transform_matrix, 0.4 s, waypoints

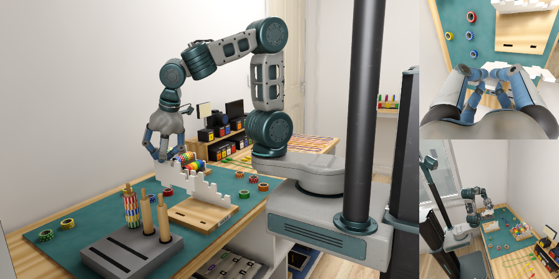R 474 235 1027, 34 0 -94, -67 70 -25, 13, tips 0 -16 155, 16 0 155, 0 16 156, -15 0 156. Base. Camera -181 799 1294, 61 -75 -26, -78 -62 -7
matrix: -0.660 -0.668 0.343 0.474 -0.712 0.703 -0.002 0.235 -0.240 -0.245 -0.939 1.027; gripper: 0.013; thumb: 0.000 -0.016 0.155; index: 0.016 0.000 0.155; middle: 0.000 0.016 0.156; ring: -0.015 0.000 0.156
base: 0.000 0.000 0.000

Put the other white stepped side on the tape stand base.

matrix: -0.662 -0.669 0.338 0.472 -0.711 0.703 -0.001 0.198 -0.237 -0.241 -0.941 0.948; gripper: 0.000; thumb: 0.000 -0.004 0.149; index: -0.003 0.000 0.144; middle: 0.000 -0.003 0.145; ring: 0.005 0.000 0.144
